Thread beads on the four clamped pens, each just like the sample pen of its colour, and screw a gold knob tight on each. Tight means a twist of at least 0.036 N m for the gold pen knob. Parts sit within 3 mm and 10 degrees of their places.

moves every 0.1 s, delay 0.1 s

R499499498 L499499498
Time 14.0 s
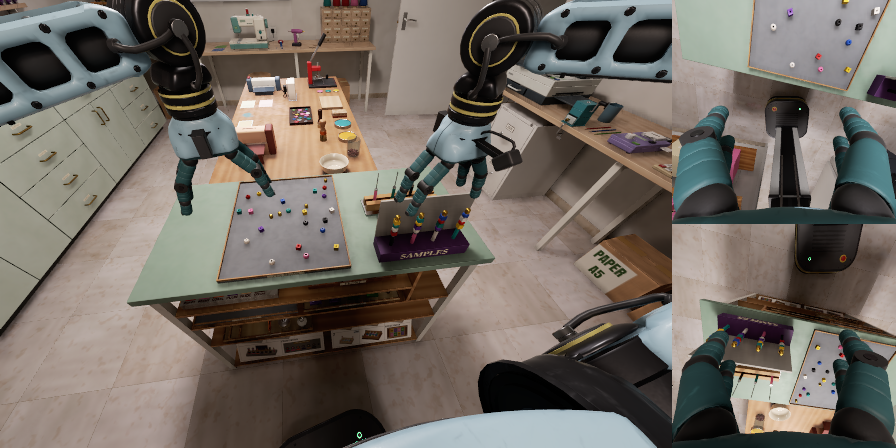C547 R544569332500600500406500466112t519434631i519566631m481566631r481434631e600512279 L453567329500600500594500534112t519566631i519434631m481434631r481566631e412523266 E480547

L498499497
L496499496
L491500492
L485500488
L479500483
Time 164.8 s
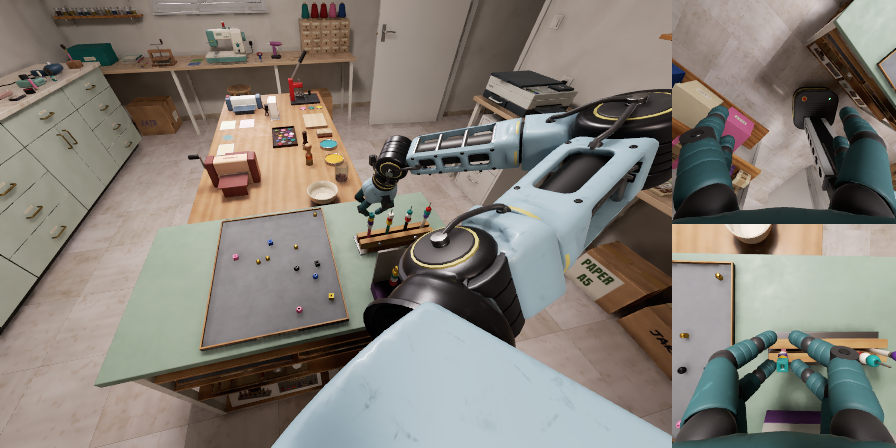C546 R525617379491593537597500523018t519482631i519516631m481517631r481481631e585536316 L382567215500600500558500581112t519566631i519434631m481434631r481566631e404539148 E446546

R491472492500495500500i500507500r500495500e504500493
R478489481500486500500t500499500r500498500
R464512470500478500500
R455529463500472500500
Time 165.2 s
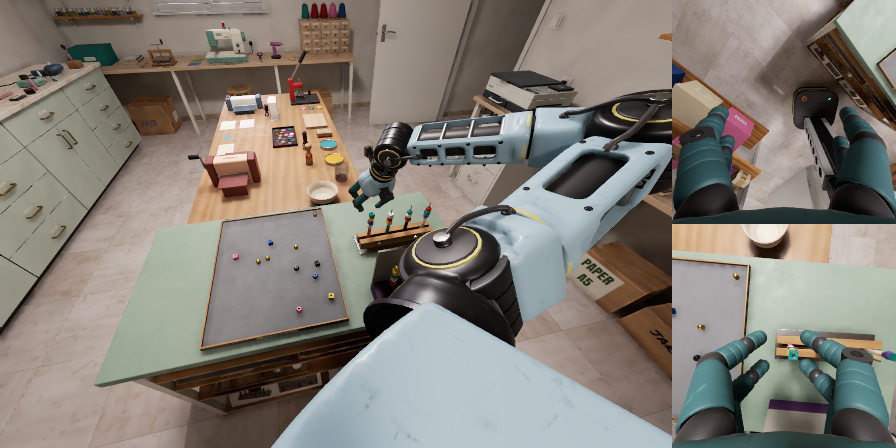C546 R520611376488593536594500533034t519475631i519525631m481525631r481475631e586535314 L382567215500600500558500581112t519566631i519434631m481434631r481566631e404539148 E446546

R451535460499470500500
R450536459499469500500
R450536458500469500500
R451536458500469501500
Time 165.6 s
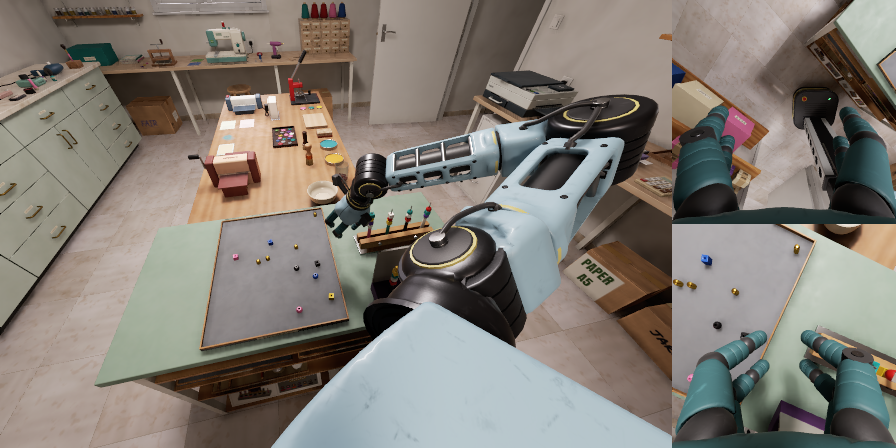C546 R502623362477593529577499564035t519475631i519525631m481526631r481475631e582539322 L382567215500600500558500581112t519566631i519434631m481434631r481566631e404539148 E446546

R452536459500470501500
R458536464499473501500
R466534471499478501500
R478529481500486501500
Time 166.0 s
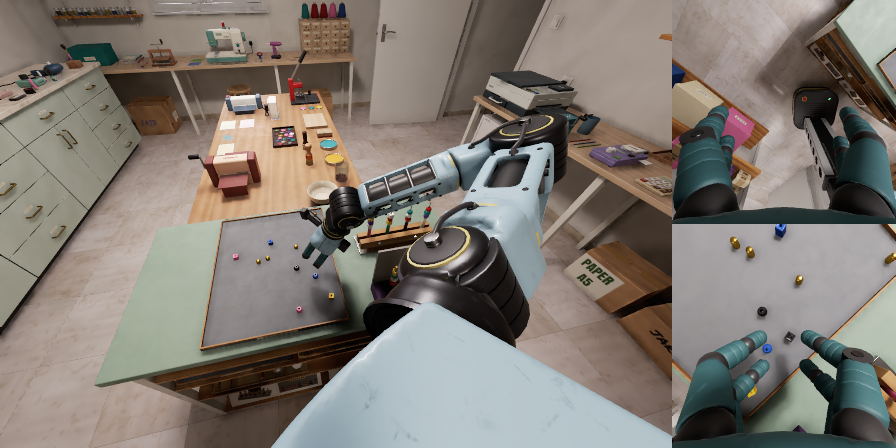C546 R486636349468593519550500587035t519475631i519525631m481526631r481475631e573549333 L382567215500600500558500581112t519566631i519434631m481434631r481566631e405539148 E446546

R488523489500492501500
R496514495
R500507497
hold
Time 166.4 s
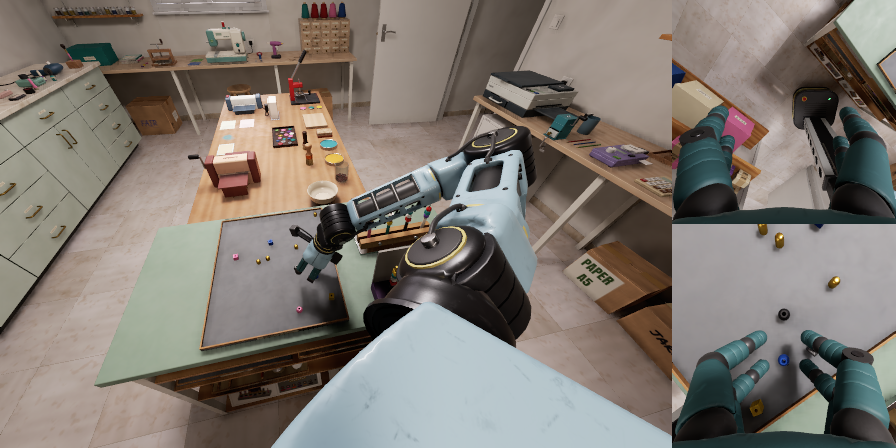C546 R482643345466593515541500591035t519475631i519525631m481526631r481475631e568556337 L382567215500600500558500581112t519566631i519434631m481434631r481566631e405539148 E446546

hold
hold
R500507500t500505500i500495500m500494500r500505500
R500513501
R500514500t500505500i500495500m500494500r500505500
